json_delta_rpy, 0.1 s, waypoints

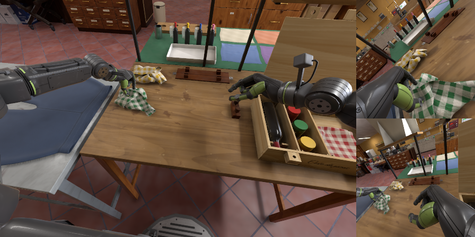R 504 -110 195, 0 81 -58, 100 -2 -1, 12, tips 15 28 124, 15 67 125, 7 44 74, -10 40 66, -21 39 59. L 634 313 50, 5 -1 -100, -98 20 -5, 22, tips 15 -21 125, 15 -73 126, 6 -43 74, -10 -40 66, -21 -39 60. Base. Head 8 50. Camera 99 11 528, 63 9 -77, 14 -99 0

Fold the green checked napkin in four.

{"right": {"position": {"x": -0.5, "y": -0.1, "z": 0.6}, "rotation": {"roll": -0.7, "pitch": -0.2, "yaw": 0.0}, "thumb": {"thumb_x": 0.0, "thumb_y": 0.5, "thumb_z": 0.1}, "index": {"index_x": -0.4, "index_y": 0.1, "index_z": 0.0}, "middle": {"middle_x": 0.1, "middle_y": -0.1, "middle_z": -0.5}, "ring": {"ring_x": 0.0, "ring_y": 0.0, "ring_z": -0.1}, "little": {"little_x": -0.6, "little_y": 0.1, "little_z": -0.3}}, "left": {"position": {"x": 0.6, "y": 0.5, "z": -0.4}, "grip": 0.16, "thumb": {"thumb_x": 0.0, "thumb_y": -7.0, "thumb_z": 0.0}, "index": {"index_x": 0.0, "index_y": 7.0, "index_z": 0.0}, "middle": {"middle_x": -0.2, "middle_y": -0.6, "middle_z": -0.5}, "little": {"little_x": -0.6, "little_y": 0.2, "little_z": -0.7}}, "base": {"forward": 0.0, "left": 0.1, "turn_left": 0.0}, "head": {"pan": 0.1, "tilt": 0.0}}
